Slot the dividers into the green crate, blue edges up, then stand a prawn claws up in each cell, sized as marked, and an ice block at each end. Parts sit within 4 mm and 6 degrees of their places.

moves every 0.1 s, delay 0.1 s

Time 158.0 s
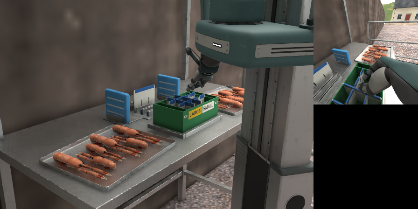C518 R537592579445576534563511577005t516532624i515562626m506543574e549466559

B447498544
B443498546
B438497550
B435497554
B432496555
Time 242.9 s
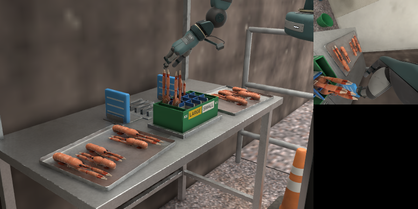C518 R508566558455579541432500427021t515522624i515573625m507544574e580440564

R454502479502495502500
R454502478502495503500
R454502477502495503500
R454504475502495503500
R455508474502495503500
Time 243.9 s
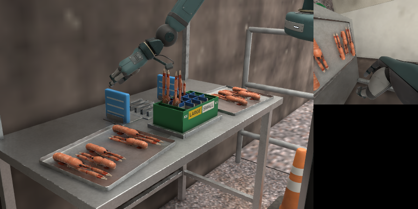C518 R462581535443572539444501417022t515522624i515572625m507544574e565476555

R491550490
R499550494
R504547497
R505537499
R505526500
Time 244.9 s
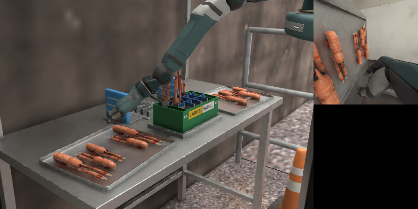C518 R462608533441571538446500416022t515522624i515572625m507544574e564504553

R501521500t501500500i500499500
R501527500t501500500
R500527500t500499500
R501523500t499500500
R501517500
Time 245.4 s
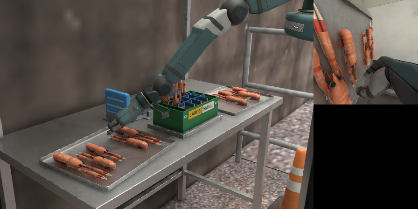C518 R462621533441571538446500416021t515522624i515572625m507544574e567519554

R500513499
R500512499
R500507500
hold
R500500500t501500500
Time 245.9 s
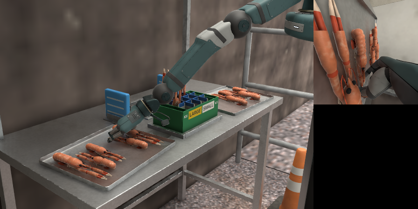C518 R462626533441571538446500416021t515522624i515572625m507544574e570528555

Rt501505500i500496500
hold
Rt501505500i500496500
Rt500505500i499496500
Rt500505500i499496500
Rt500501500i500499500
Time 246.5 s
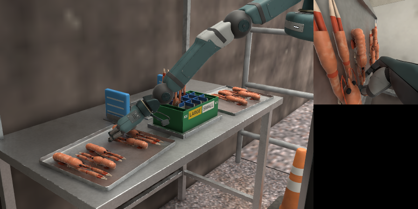C518 R462626533441571538446500416014t515527625i515567625m507544574e571528555

Rt501504499i501496499
Rt501506498i501494498m500500497
Rt501504499i501496499
Rt501504499m500500497
Rm500500497
Rm500500497
hold
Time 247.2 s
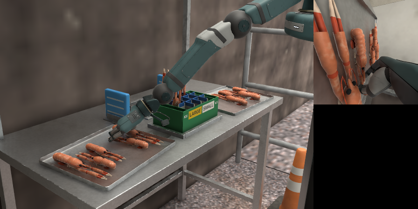C518 R462626533441571538446500416012t515528624i516566625m507544569e571528555

R500499500
R500495500
R500488499499501499500
R500480499
R502472500497503498500
R506466502494505496500
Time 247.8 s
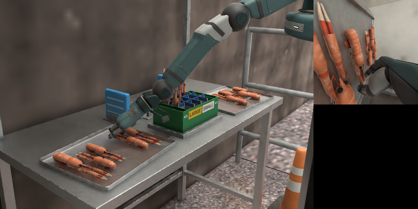C518 R462620533442572538445499417012t515528624i516566625m507544568e566514554

R511466504490509493500
R516471505486513490500
R519477506483517489500t500505499i500495499
R521483508481520488500m500500499
R521487508480521487500t500506499i500494499
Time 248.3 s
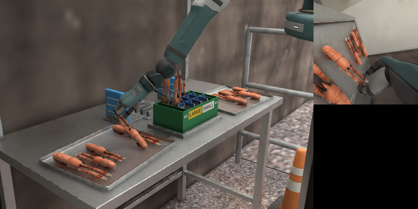C518 R470605534461588529427490432012t515528624i515566625m507544568e563489554

R521489508481522487500t501507499i501494499m500500498
R521490509481522487500m500500498
R521490509482523488500t501504499i501496499
R521490506482523489500t501503499i500496499
R520490503481524491500m500500501
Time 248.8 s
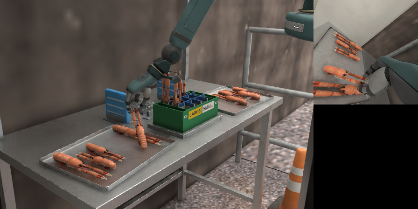C518 R483600537490599505404492472011t515529624i516566625m507544566e564476557

R519490498481524493500m500500502
R518490492480523496500t500504499
R514486486480521499500
R510481481481518500500
R505474478485512500500
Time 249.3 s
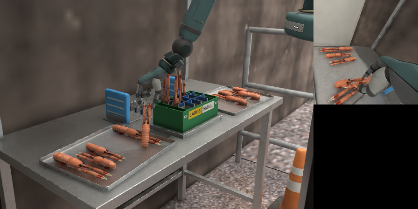C518 R492593532493595471401497515011t515528624i515566625m507544567e567467556

R500466477490507500500
R496458479494503500500
R494451483497500500500
R494446489
R496445496t500504499
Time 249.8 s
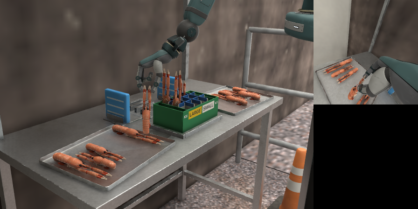C518 R491571522490590458403500524011t515529624i515566625m507544567e575451554

R498445505501500500500t500505499i501495499
R500447513501501500500t500506499i501494499m500500499
R504451521500503500500
R507456529500504500500m500500498
R510463536501505499500t501506498i501493498
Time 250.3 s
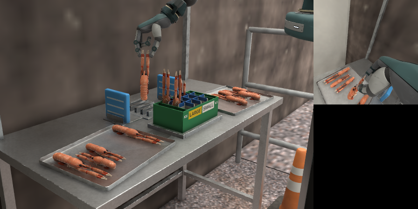C518 R491543528488590459404499527011t515529624i515566625m507544566e587432560

R513470542501506499500
R515477547501507499500
R517484550502507499500
R520490552502507499500
R522494552502508499500
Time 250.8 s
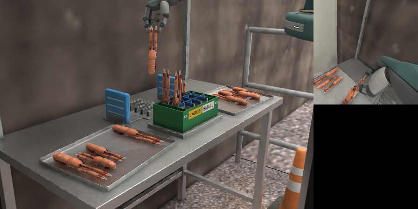C518 R499530552484592463408500538011t515529624i516565625m507544565e600421570

R524497552502509499500
R527500551502509499500
R530502550502509499500
R532505548502509499500
R533509545502509499500
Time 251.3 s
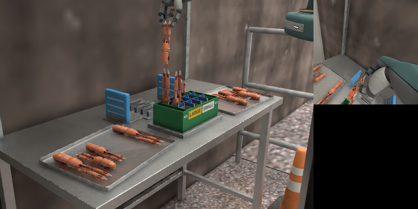C518 R514529578480593468415500553011t515529624i516565625m507544565e610416578

R534513543502509498500
R533518537502508498500
R530522531501507499500
R524523523501505499500
R517521516501503499500
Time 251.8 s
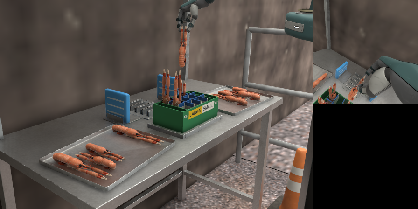C518 R530538597477594473424500564011t515529624i516565625m507544565e611416584

R510517510501502499500
R506512505t500505499i500496499
R503506502t500504500i500497500m500500501
hold
Rm499500502
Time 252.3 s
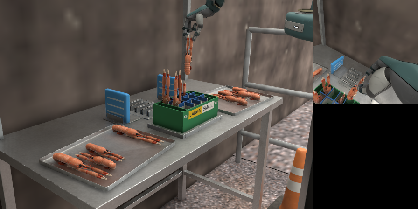C518 R535545601478594475425500566011t515529624i515566626m507544566e608418586

Rt501504499i501496499
hold
R500501501
R500503502500501500500
R500508502
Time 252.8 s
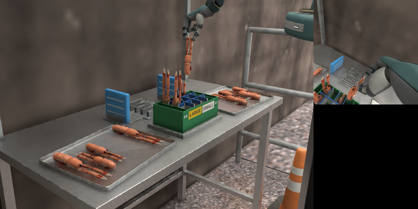C518 R535545601478594475425500566011t515529624i516566626m506544567e607418586

R500514503500501500500
R501520504500501500500
R501524503
R501525502500501501500
R501522501
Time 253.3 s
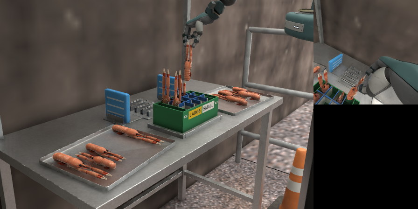C518 R535555602477594475426500567011t515529624i516566626m506544567e598425590

R501516501
R500509500
R500504500
R500501500
hold
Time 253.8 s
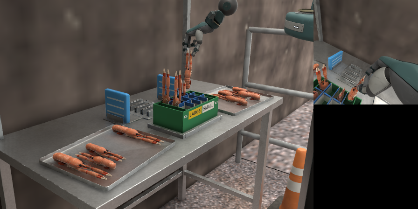C518 R535561603476594475427500568011t515529624i516566626m506544567e593428591

hold
R501502500
R501506500
R501511500
R501516500
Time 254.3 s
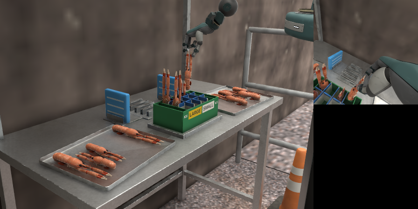C518 R535563603476594475427499568011t515529624i516566626m506544567e591430592

R500524500
R501533500
R500538500
R500540500
R500534500
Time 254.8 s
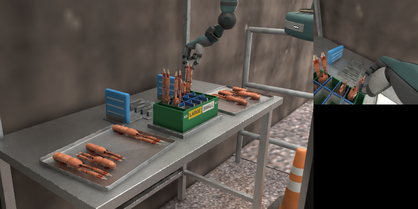C518 R535579603476594475427500568011t515529624i516566626m506544567e579445596

R501527500
R501519501
R500512501
R501506500
R501502500
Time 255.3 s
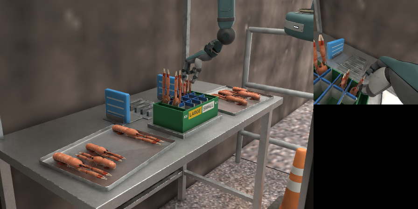C518 R535590603476594475427499568011t515529624i516566626m506544567e574454598

hold
hold
R500498500t500505499i500494498
R500496500m500500499
R500495500
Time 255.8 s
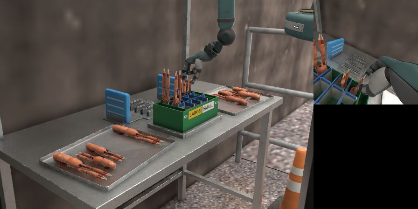C518 R535590603476594475427499568011t515529624i515565625m506544567e574454598

R500496500t500504499i501496499
R501498501m500500501
hold
R501502501
R501503500
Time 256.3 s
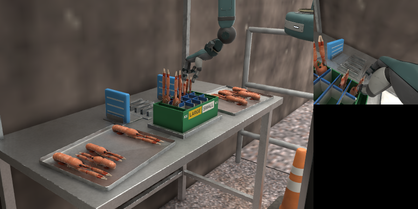C518 R536589603476594475427499568011t515529624i516565625m506544567e575453598

R501504500
R500504500
hold
hold
R500498500
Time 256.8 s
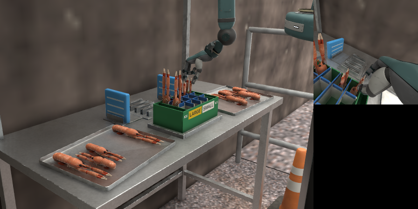C518 R536590603476594475427499568011t515529624i516565625m506544567e574454598

R500496500t500505499i500495499
R500496500t500504499
R501496500i500496499
hold
R500500500
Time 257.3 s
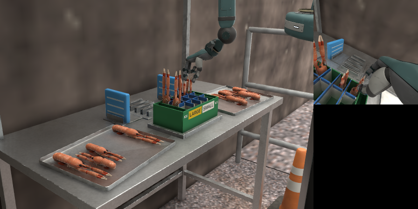C518 R536589603476594475427499568011t515529624i515565625m506544567e575453598

R500502499
R500504499
R501504500
R501504500
R500502500
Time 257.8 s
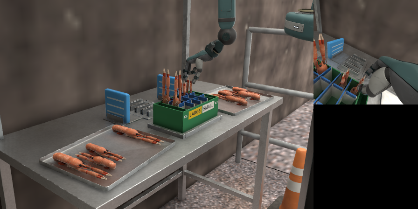C518 R536590603476594475427499568011t515529624i515565625m506544567e574454598

hold
hold
R499501498499500500500
R498501497
R498501497t500501500i500499500
Rt500499500i500501500
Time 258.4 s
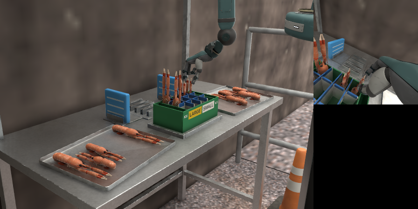C518 R536590602476594474427500568011t515529624i515566625m506544567e574454597

Rt500497500i500503500
Rt500496500i500503500
hold
Rt500497500m500500502
Ri500501500
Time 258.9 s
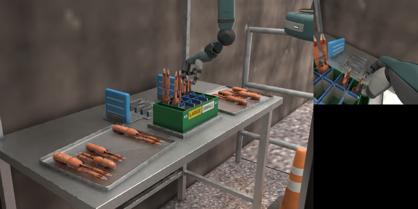C518 R535591602476594474427500568017t515524624i515569625m506544568e574455597

R500498500i500501500m500500502
R500489500m500500502
R500480500m500500502
R500476500m500500502
R500478500m500500502
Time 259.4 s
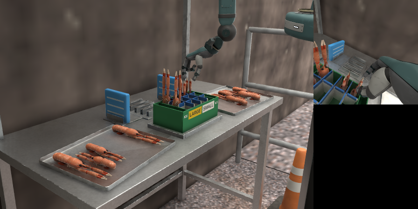C518 R535584602476594474427500568019t515523624i515570625m506544571e577448596

R500487500m500500502
Rm500500502
R500500500m500500502
hold
R500498500t500496500i499504500
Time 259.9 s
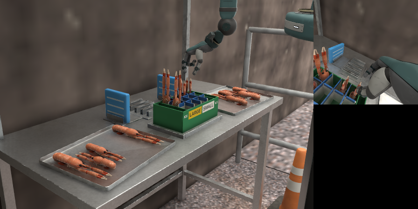C518 R535580602476594474427500568019t515523624i515570625m506543574e579444596

R498488500
R496476499501499500500i500504500
R492464494503495500500
R488457487506490499500
R482461477510482499500
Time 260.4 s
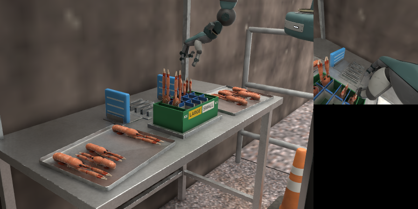C518 R532566599478595477422497562025t515520624i515575625m506543574e588432591

R477470469513477498500
R474481463514474498500
R473490461515473499500
R474497459515473500500
R475500457515473501500
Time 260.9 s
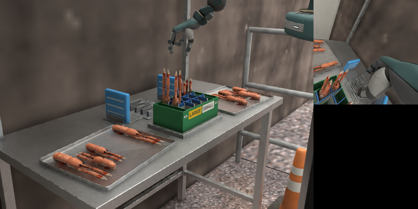C518 R519557582487599495402488517025t515519624i515575625m506543574e591428579

R477501455515473501500
R479501454515474502500
R480501452515474503500
R482500451515474503500
R483501449515474503500
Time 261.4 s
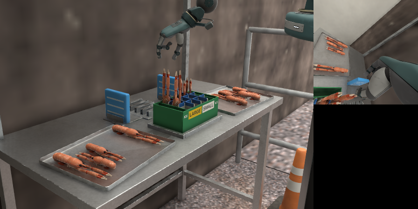C518 R508557559481597517407488465025t515519624i515575625m506543574e586432568

R484503447515474504500
R485510448514475505500
R487518451513477505500
R488528456511480505500
R490537462509484504500
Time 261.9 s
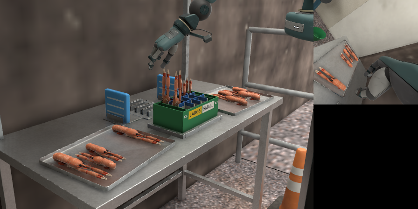C518 R499564534463588530432496427025t515519624i515575625m506543574e580443555

R493545472506488503500
R497549480504492502500
R500552489502495502500
R503552494
R505551499
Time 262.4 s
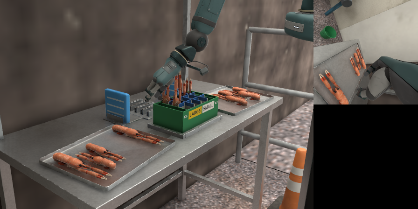C518 R497590524456584531443500418025t515519624i515575625m506543574e570465547

R507547501500500500500
R507538502
R506526502
R503513501
hold
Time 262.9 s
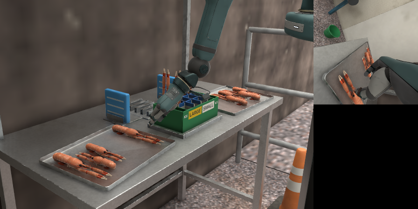C518 R499608525456584531443500418025t515519624i515575625m506543574e567480546

hold
hold
R501510500
R502520499499501499500
R502526499
R501527499499501499500
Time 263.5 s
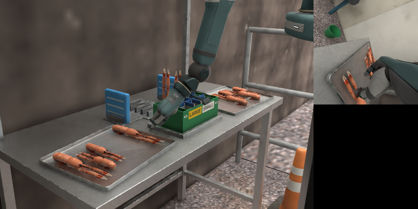C518 R500614525457585530443500418025t515519624i515575625m506543574e566486545

R501523499
R501517499
R501514500
R500512500
R500506500
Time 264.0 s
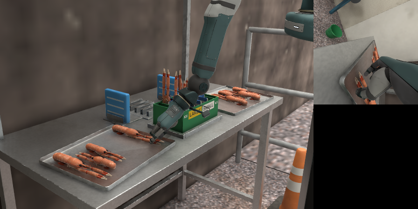C518 R500624525458585530442500418025t515519624i515575625m506543574e566496545

R501502500
hold
Rt501505500i500496500
hold
Rt500505500i500496500
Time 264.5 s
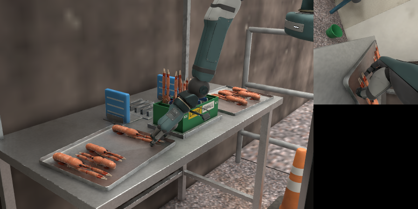C518 R500625524457585530442500418020t515523624i515573625m506543574e566496545

Rt500504500i500496500
Rt500503500i500496500
Rt500503500i500495500
Ri500497499
Rt500507498i500494498m500500498
Rt501511497i501490497m500500497
